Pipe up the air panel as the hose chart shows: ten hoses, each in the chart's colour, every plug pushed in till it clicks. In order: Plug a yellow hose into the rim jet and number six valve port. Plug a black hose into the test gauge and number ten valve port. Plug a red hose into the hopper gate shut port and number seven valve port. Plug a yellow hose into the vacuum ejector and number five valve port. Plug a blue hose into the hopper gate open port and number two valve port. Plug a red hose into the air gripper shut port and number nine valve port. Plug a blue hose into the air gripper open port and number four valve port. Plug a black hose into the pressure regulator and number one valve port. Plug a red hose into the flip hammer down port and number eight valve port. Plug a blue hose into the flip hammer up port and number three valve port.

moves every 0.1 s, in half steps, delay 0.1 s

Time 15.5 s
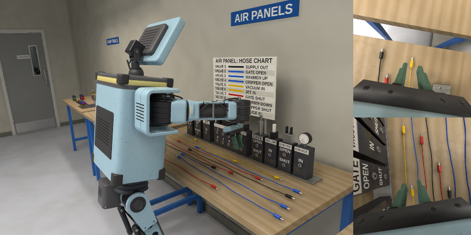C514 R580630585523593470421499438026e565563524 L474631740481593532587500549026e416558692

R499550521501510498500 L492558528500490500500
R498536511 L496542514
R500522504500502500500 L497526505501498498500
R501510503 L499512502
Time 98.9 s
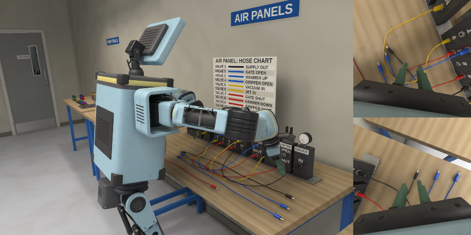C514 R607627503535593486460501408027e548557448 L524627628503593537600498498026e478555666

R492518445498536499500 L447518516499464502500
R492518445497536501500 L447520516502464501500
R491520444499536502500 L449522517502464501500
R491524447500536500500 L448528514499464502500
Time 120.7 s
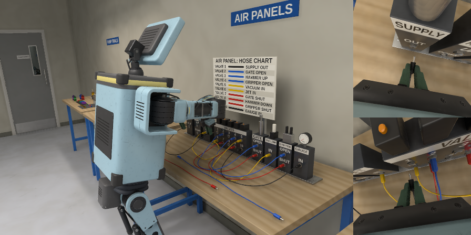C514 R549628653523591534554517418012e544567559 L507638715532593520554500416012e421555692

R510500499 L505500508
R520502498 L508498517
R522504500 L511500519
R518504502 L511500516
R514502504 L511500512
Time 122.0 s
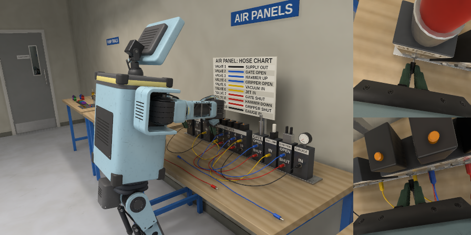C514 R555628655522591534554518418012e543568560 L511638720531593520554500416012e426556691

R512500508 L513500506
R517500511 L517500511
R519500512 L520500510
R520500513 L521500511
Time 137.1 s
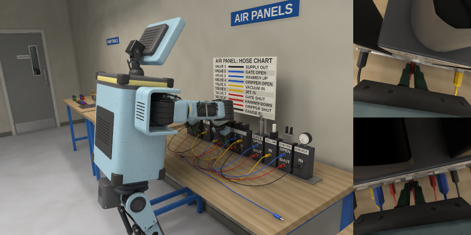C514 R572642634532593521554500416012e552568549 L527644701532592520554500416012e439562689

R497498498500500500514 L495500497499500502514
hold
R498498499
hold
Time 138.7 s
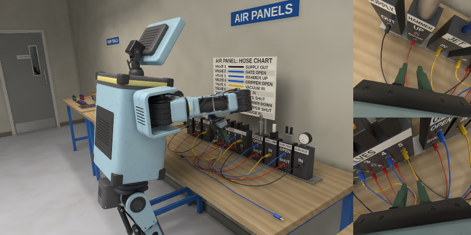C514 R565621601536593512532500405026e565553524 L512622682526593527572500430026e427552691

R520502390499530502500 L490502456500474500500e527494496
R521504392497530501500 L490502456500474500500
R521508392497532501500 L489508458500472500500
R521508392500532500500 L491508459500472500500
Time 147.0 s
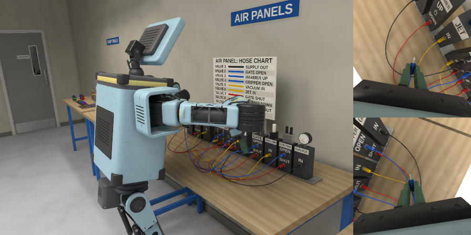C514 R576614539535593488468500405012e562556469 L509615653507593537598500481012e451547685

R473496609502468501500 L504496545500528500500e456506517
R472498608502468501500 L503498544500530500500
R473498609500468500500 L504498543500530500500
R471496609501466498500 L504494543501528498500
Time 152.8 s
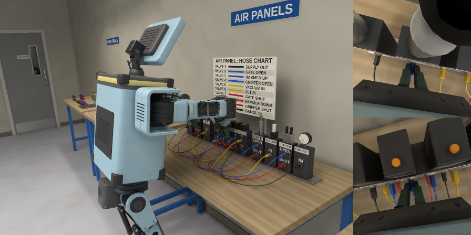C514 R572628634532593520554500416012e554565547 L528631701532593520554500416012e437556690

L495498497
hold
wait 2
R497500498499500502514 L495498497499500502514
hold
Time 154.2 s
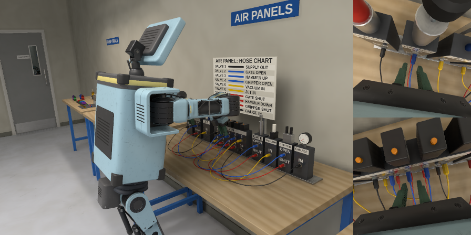C514 R567621629531593520554500416026e558560541 L521624697531593520554500416026e429553691

R500476400500508500500 L452474482500494500500
R509484397500508500500 L455480485500494500500
R510486395499508502500 L455484485500492500500
R510486395499508502500 L455486485499492502500
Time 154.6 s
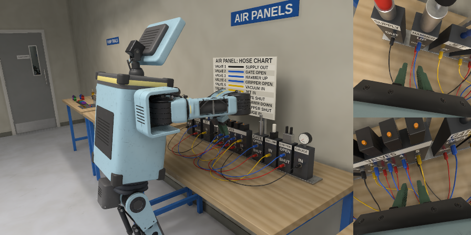C514 R566615608533592519550500413026e566556523 L510617693531593522558500419026e418551692

R510486395499508502500 L454486487499492502500e462490497
R512488396499508502500 L455486488500492500500
R512488396500510500500 L456484486500494500500
R510490395498510499500 L455486485499494502500
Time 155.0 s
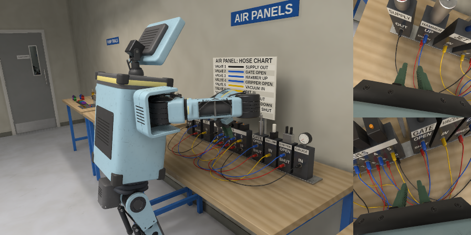C514 R568612586533593518545501411026e568553502 L500613690530593524563500422026e409549691

R510486395498508499500 L455484488500492500500
R510486395499508502500 L455484488500492500500
R511486398499508502500 L455484485500492500500
R511486398500508500500 L455486485500492500500
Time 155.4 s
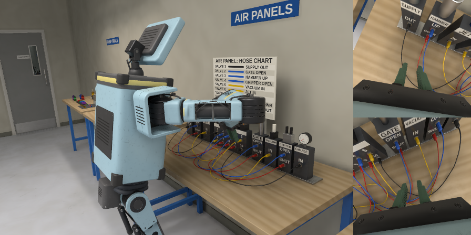C514 R570609563535593515539501408026e565553479 L490610687528593525567500426026e400550690

R511488398498508499500 L456486486499494502500
R511488398497508501500 L456486486499494502500
R509488408499506502500 L460486489500492500500
R507490422500506500500 L466488490500494500500
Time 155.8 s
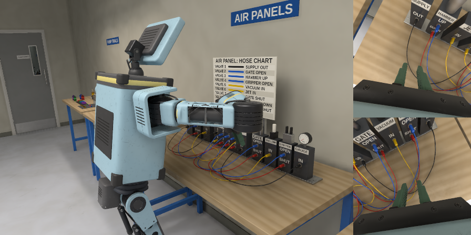C514 R572607540535593513534500406026e554553456 L480607684527593526571500429026e391551688

R504492441 L474492493500496500500
R504496460499504502500 L482496495
R504498479 L491498499499498502500
R503500492 L498498499
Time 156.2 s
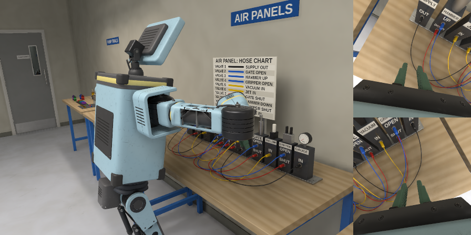C514 R573605526535593512530501405026e544553444 L474605682526593527573500432026e386552686

R501500498
hold
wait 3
L502502501
hold
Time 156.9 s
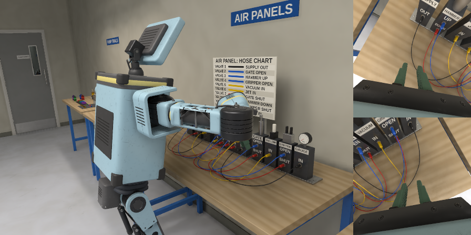C514 R573605525535593511530500405026e543553443 L474604682525593527574500432026e386552686

hold
hold
hold
hold
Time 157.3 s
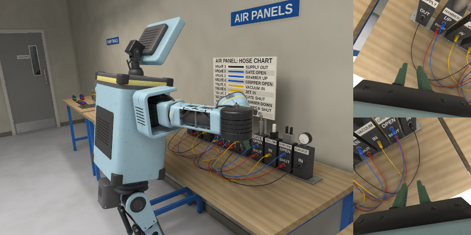C514 R573605525535593511530500405026e544553443 L474605682525593527574500432026e386552686

hold
hold
hold
hold
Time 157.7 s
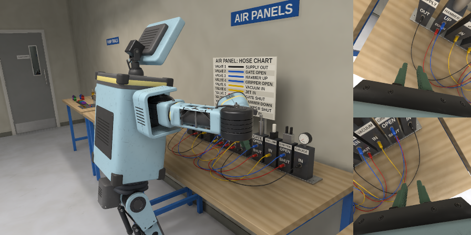C514 R573605525535593511530500405026e544553443 L474605682525593527574500432026e386552686

done
